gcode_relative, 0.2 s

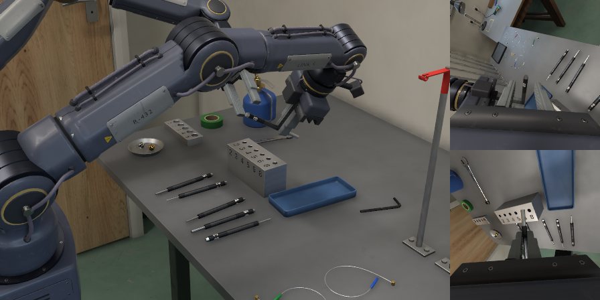R 638 -134 170, -17 49 -85, -36 -84 -41, 9. L 571 -98 225, -16 -79 -59, -38 60 -71, 36. Camera -129 -1014 713, 51 73 -46, 82 -58 -1

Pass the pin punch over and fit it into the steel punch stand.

T1 G91 G1 X0.0 Y0.0 Z0.0 A0.0 B0.0 C0.0 S0.3
T2 G91 G1 X-3.0 Y-17.7 Z-14.5
